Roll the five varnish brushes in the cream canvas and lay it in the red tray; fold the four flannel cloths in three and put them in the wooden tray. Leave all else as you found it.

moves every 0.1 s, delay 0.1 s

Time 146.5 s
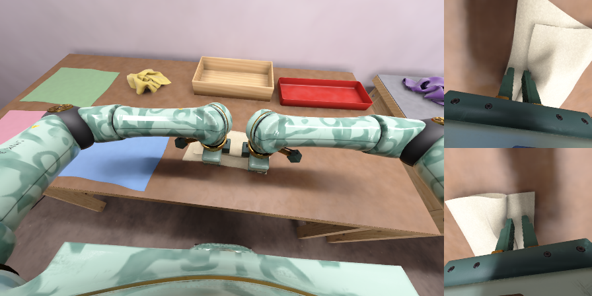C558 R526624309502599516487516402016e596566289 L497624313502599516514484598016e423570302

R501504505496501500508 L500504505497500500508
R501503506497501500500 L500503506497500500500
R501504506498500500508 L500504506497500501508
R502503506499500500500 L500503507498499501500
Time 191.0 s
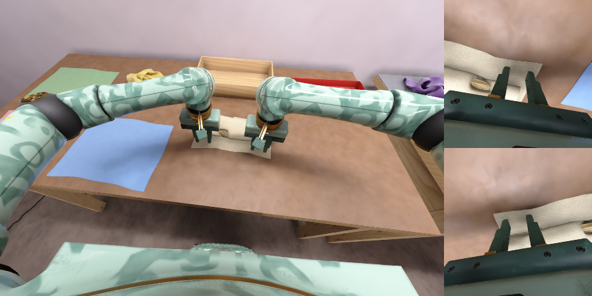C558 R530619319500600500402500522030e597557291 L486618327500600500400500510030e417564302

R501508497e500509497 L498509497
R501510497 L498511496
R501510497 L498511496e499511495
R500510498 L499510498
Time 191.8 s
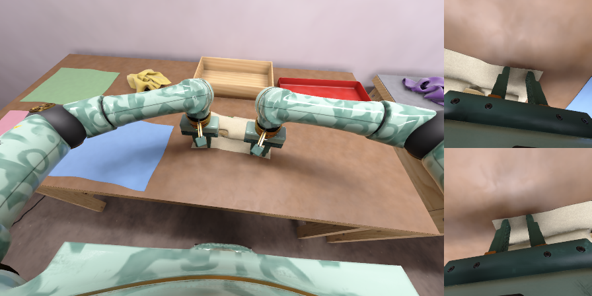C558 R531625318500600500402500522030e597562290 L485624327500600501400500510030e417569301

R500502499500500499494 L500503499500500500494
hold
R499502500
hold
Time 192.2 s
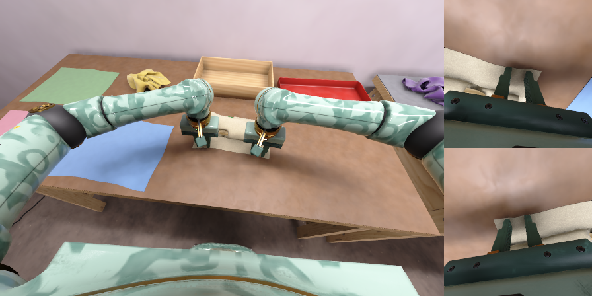C558 R531624318500600500402500522024e597562290 L486624326501600501401501510024e417569300

hold
R500502500500500500494 L500503499499500501494
hold
hold
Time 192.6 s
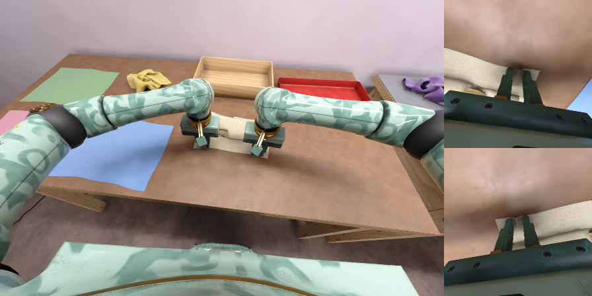C558 R530624318500600500402500522018e597562290 L486624326500600500400500510019e417569301

R500502500500500500495 L500503500500500500495
hold
L500503499
R500502500499500499496 L500503499500500501496
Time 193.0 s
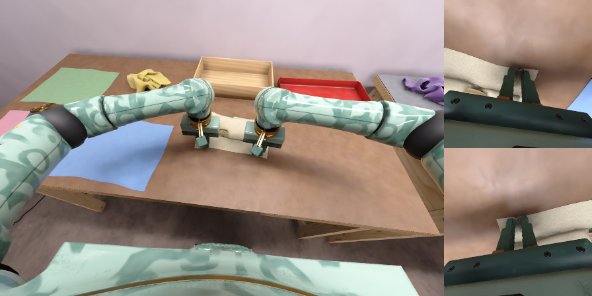C558 R530624318500600501403499522013e597562290 L486624326501600500400501510014e417569301

hold
R499502500 L500503500
hold
R499502500500499500497 L500503500500500500497
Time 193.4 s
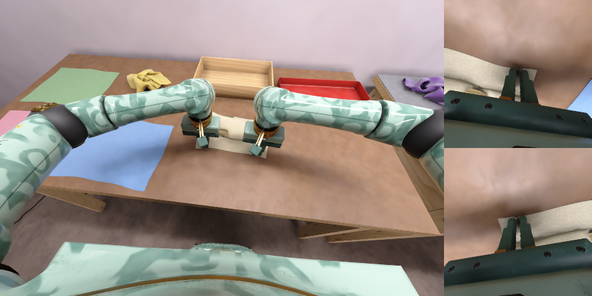C558 R530624319500600500403500522009e596562290 L486624326500600500400500510010e418569301

hold
R500502499500500500504 L499503499500500500504
hold
R500502500500500500497 L500503500500500501497
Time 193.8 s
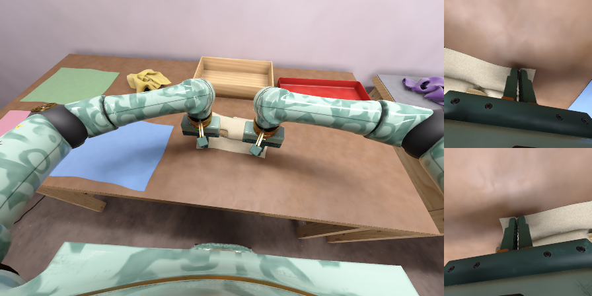C558 R530624318500600500402500522004e596562290 L486624326501600500401501510005e417569301

R499502500
L500503499
L500503499
hold
R500502500500500500504
L500503499500499500504
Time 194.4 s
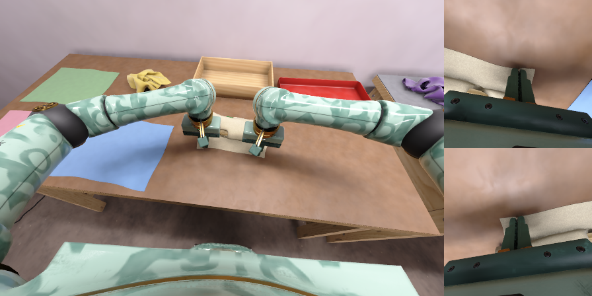C558 R530624319500600500402500522002e596562290 L487624326500600501401500510003e418569301

hold
hold
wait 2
R500495500 L500496500
R500488501 L500489501
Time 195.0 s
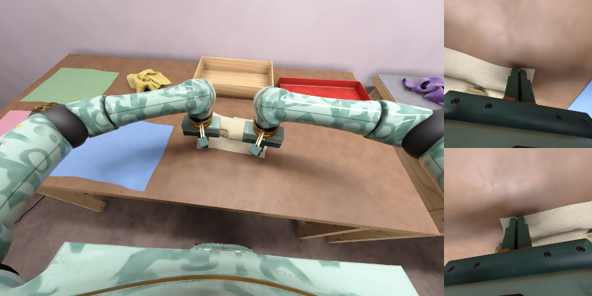C558 R530624318500600500402500522002e596562290 L487624326500600501400500509003e418569301

R501482504 L500482504501501500500
R501481505501499499500 L501480505
R501480507502499499500 L501480507502501500500
R501481508503499499500 L501481508502501500500
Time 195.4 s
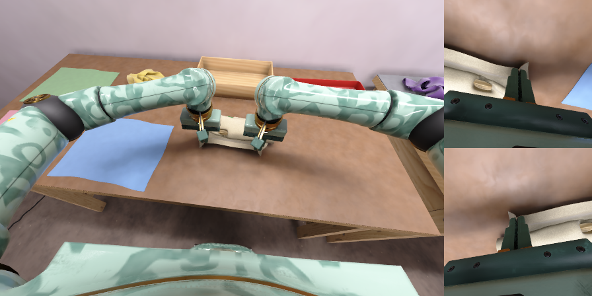C558 R530617320500600501402500521002e596558291 L487617328500600502401500510003e418565302

R502481508 L501481509503501499500
R502482509503499500500 L502482509503501499500
R502482510503499500500 L502482510503502500500
R502482511503499499500 L502483511502502500500
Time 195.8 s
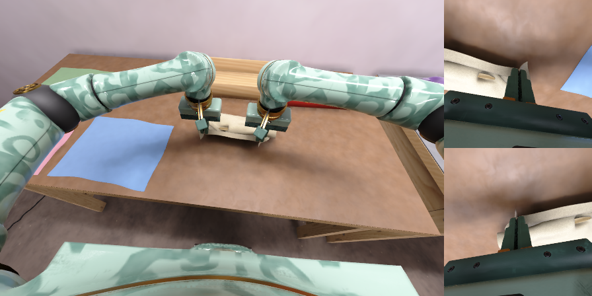C558 R531609324501600506402499520002e597552292 L488609332501600506401500512003e419559304

R502483511503499499500 L502482512502501500500
R501483512503499499500 L501483512503501500500
R502483512502499499500 L502483512503501500500
R502483512502499499500 L502484511503502499500
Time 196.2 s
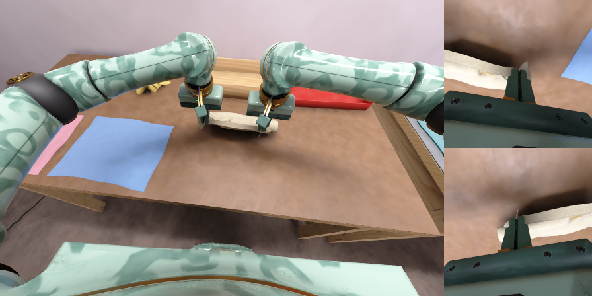C558 R531603329502600509402500519002e596548293 L488603337501600509401500514003e420555305

R502484512503499500500 L502484512503501499500
R502484512503499500500 L502484512503501500500e505495502
R503484512 L502484512502501500500
R503484513502499499500e497495502 L502484513502501500500
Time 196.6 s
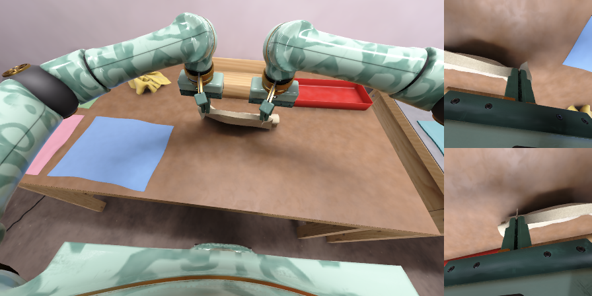C558 R532596334502599512401500517002e596545293 L489596342502599513401500516003e421552306

R502485512 L501485512
R502487510 L502487510
R501491506 L501491506
hold
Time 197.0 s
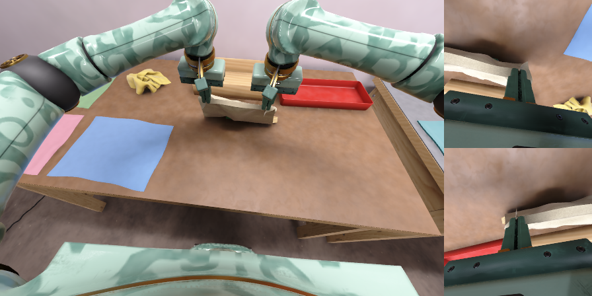C558 R533590339502599514401500516002e594542294 L490590347502599514401500516003e424548307

hold
hold
hold
hold
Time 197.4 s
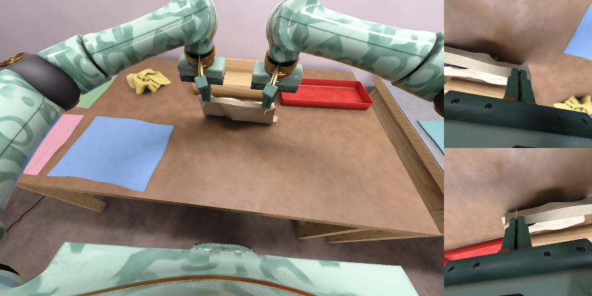C558 R533590339503599514401500516002e594542294 L490590347502599514401500516003e424548307

hold
hold
hold
hold
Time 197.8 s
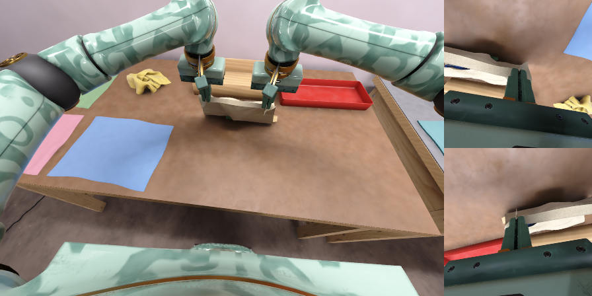C558 R533590339503599514401500516002e594542294 L490590347502599514401500516003e424548307

R499498494 L499498494
R498496488 L498496488501500500500
R498493485502500500500 L498493486502500499500
R498491486504500500500 L498491486503500499500
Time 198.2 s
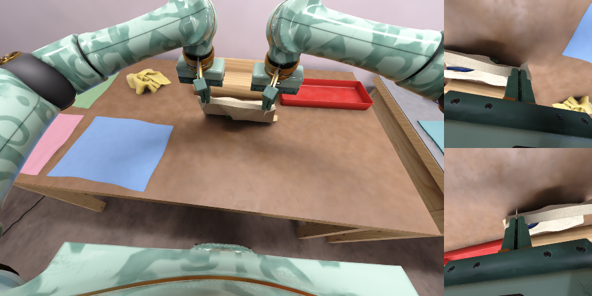C558 R532589335503599515401500516002e595540294 L490589343503599516401500516003e422548307

R498490488505500499500 L498489488504500499500
R498488489505500499500 L498488489505500500500
R498486491505500499500 L499487491506500499500
R499486492505500499500 L499485492506500499500
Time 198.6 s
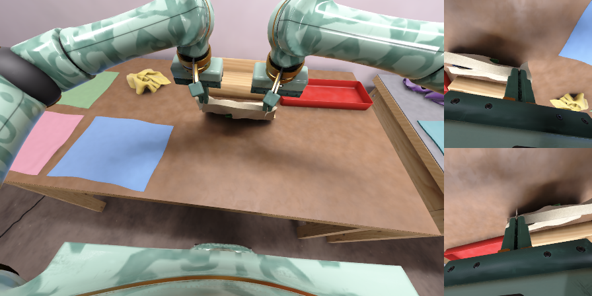C558 R532584331504597522401500516002e597536292 L489584339504597523401500516003e418545306

R499485493505500499500 L499484494505500499500
R499484495505500499500 L499484495505500499500
R499483496505500499500 L499483496505500499500
R499483497504500499500 L500483496504500500500
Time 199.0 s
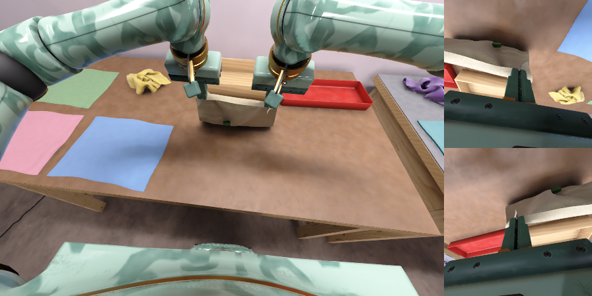C558 R531579329505596529401500517002e598533292 L488579337505595529401500516003e416542305

R499483497504500499500 L500483497503500500500
R500483498503500500500 L500483498503500500500e500494500
R500483498502500500500 L500483499e500493500
R500485499 L500485499
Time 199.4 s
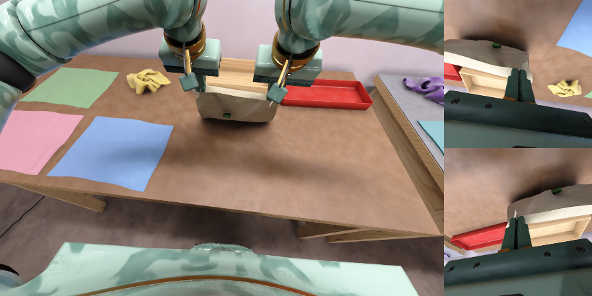C558 R531571328505594534401500517002e598526291 L488571336505594533401500516003e415537305

R500490499 L500490499
L500496499
hold
hold
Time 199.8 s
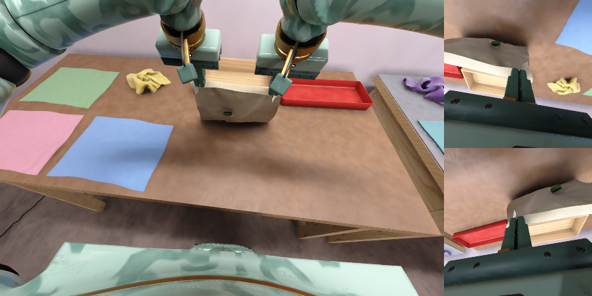C558 R531568328506594534401500517002e598524290 L488569336505594533401499516003e416534305

hold
hold
hold
hold
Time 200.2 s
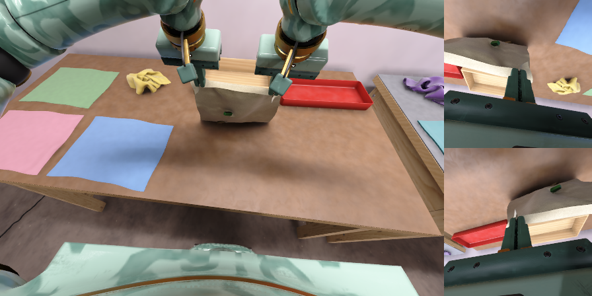C558 R531568328506594534401500517002e598524290 L488569336505594534401499516003e416534305

hold
R499502492499500500500 L499502491
R498505483498499500500e503502499 L499505483498500500500
R498509475496499501500e503505499 L499508475496500500500
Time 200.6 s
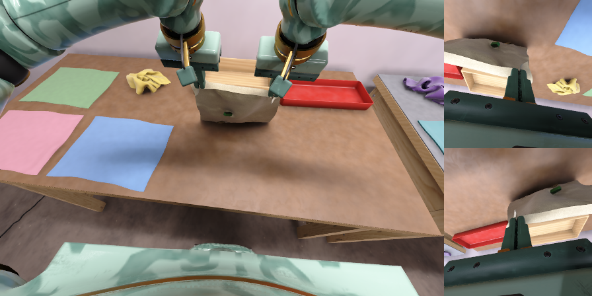C558 R531570325505594532401500516002e598525290 L488570332505594533401500516003e415534304

R498512471495499501500 L498512470494499500500
R497516469494499501500 L498516467494499501500
R497518468493499501500 L497517467493499501500
R497519469492498501500 L497519468492499501500
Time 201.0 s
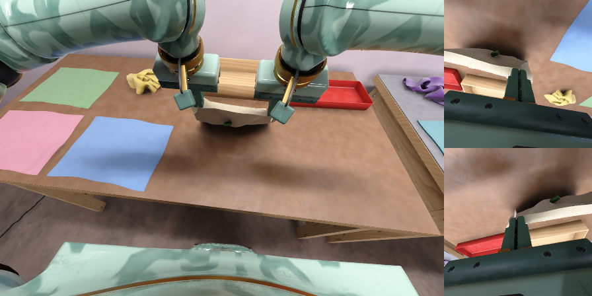C558 R530576313504597525401500515002e600527290 L487576320504597525401500515003e413534304

R497521470491498501500 L497521469491498501500e498509500
R497523471491498501500 L497522470492498501500e499513500
R497524472492498501500 L497523471492499501500
R497525474492499501500 L497525472492499501500
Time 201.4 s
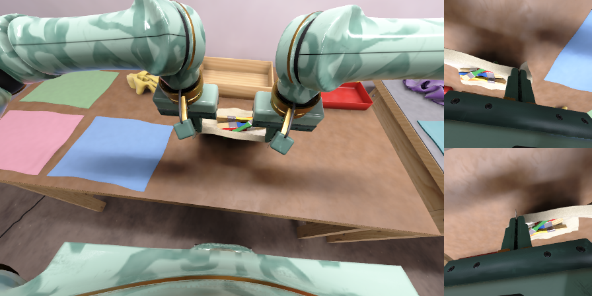C558 R529586301502599513401500512002e600532290 L485586308502599514401500512003e412539304

R497527476492499501500e499522503 L497526474492498501500
R497528478493498501500e500525502 L497527477493498500500
R497529479494498501500e498525502 L497528478494499500500
R497529481496499501500e498524501 L498530479495499501500
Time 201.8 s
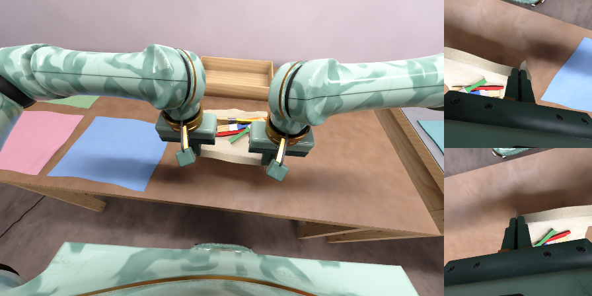C558 R528598292501600503401500510002e600541291 L484597298501600504401500510003e411546303

R498530483497500501500e499527499 L498531481496500501500
R499531487498500500500e499526498 L498531484498500500500
R499532488 L498532486
R499532490 L498533489
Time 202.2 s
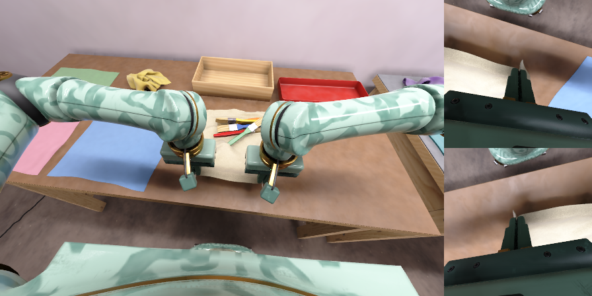C558 R527611286501600500401501510002e599552291 L483611291500600500400500510003e411557302

R499531493 L498532492
R499527495 L499527494
R500520497 L499520496
R500511498 L500511498
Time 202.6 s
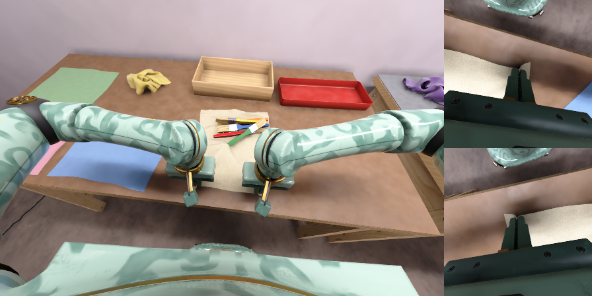C558 R527622284501600500401501510002e598559290 L483621289500600500400500510003e411564300

L500504499
hold
hold
hold
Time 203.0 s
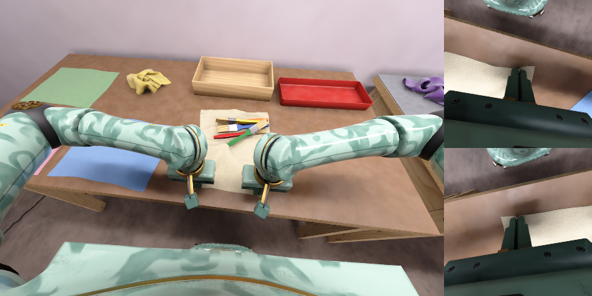C558 R527624284500600500401500510002e598561289 L483623288500600500400500510003e411566299

hold
hold
hold
hold
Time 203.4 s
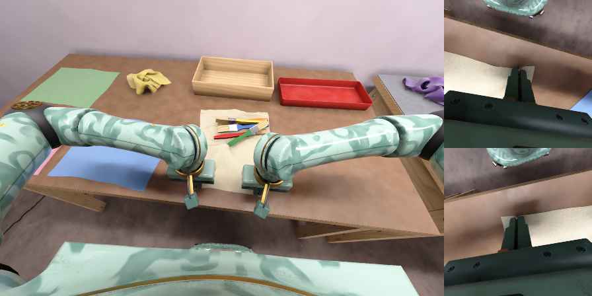C558 R527624284500600500401500510002e598561289 L483623288500600500400500510003e411566299

hold
hold
hold
hold
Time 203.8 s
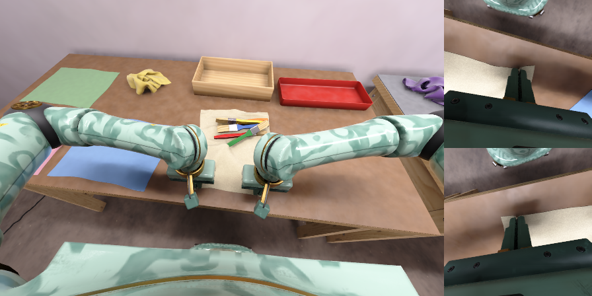C558 R527624284500600500401500510002e598561289 L483623288500600500400500510003e411566299

hold
hold
hold
hold
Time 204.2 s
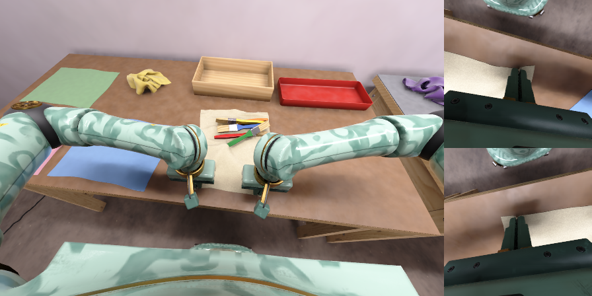C558 R527624284500600500401500510002e598561289 L483623288500600500400500510003e411566299

hold
hold
hold
hold
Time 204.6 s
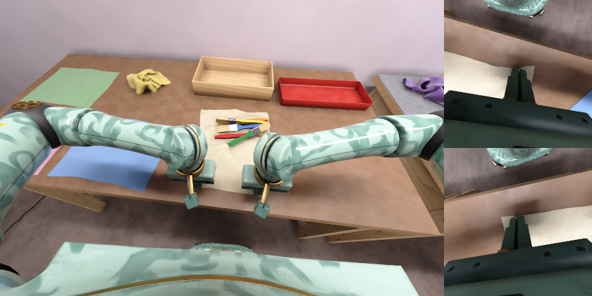C558 R527624284500600500401500510002e598561289 L483623288500600500400500510003e411566299

hold
hold
hold
hold
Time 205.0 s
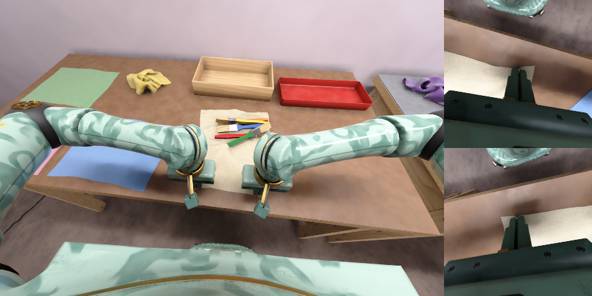C558 R527624284500600500401500510002e598561289 L483623288500600500400500510003e411566299

hold
hold
hold
hold
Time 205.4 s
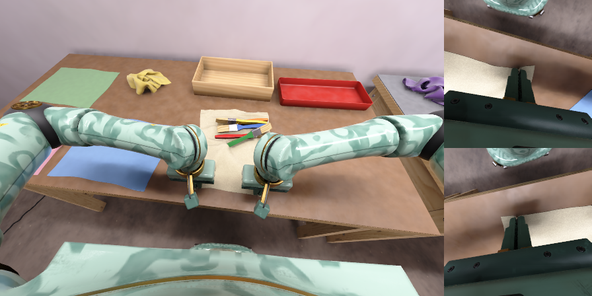C558 R527624284500600500401500510002e598561289 L483623288500600500400500510003e411566299

hold
hold
hold
hold
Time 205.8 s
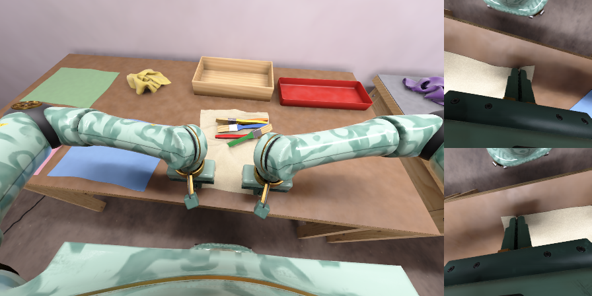C558 R527624284500600500401500510002e598561289 L483623288500600500400500510003e411566299

hold
hold
hold
hold
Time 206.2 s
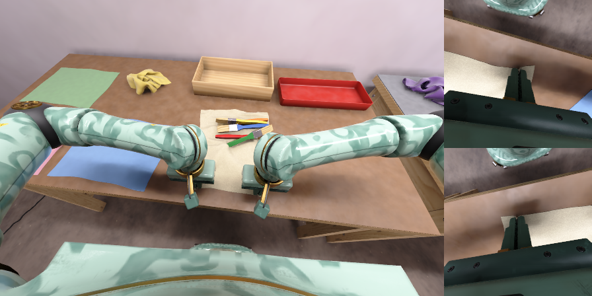C558 R527624284500600500401500510002e598561289 L483623288500600500400500510003e411566299

hold
hold
hold
hold
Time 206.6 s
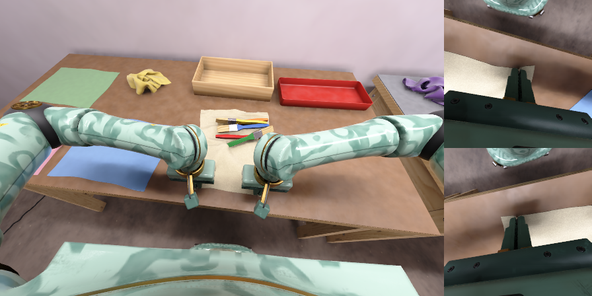C558 R527624284500600500401500510002e598561289 L483623288500600500400500510003e411566299

hold
hold
hold
hold
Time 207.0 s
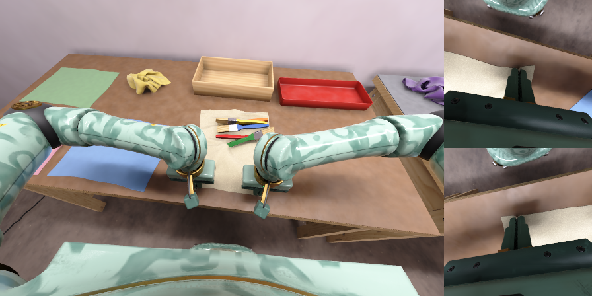C558 R527624284500600500401500510002e598561289 L483623288500600500400500510003e411566299

hold
R500500500500500500526
R500499500
R499491501
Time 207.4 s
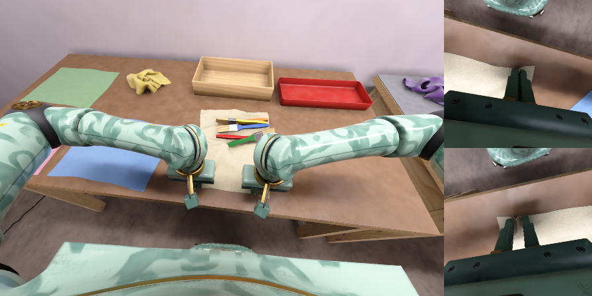C558 R527624284500600500401500510028e598561289 L483623288500600500400500510003e411566299

R499482504500499500500
R497478507500494500500
R496481509500489500500
R496485510500484500500e498495503
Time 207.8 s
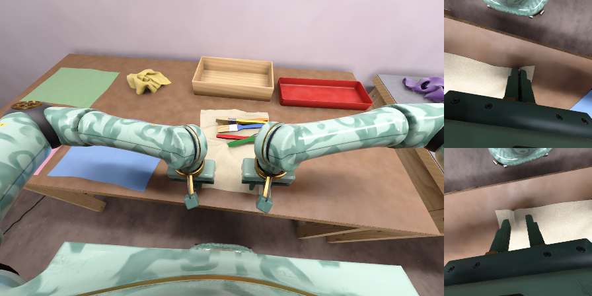C558 R525616286500600500400500502028e598555291 L483623288500600500400500510003e411566299

R497489510500481500500
R497491509500481500500
R497492509500481500500
R497494509500481500500
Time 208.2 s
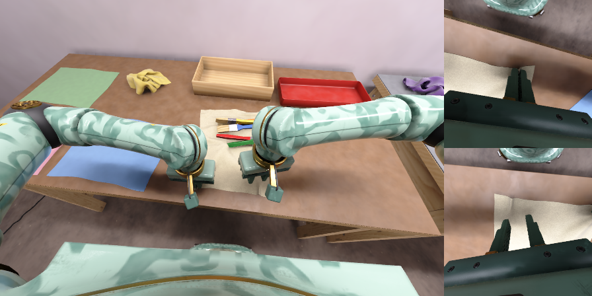C558 R524612290500600500403500475028e597554292 L483623288500600500400500510003e411566299

R497495509500480500500
R497495509500480500500
R497495509501481500500
R496496510502481499500e496505501
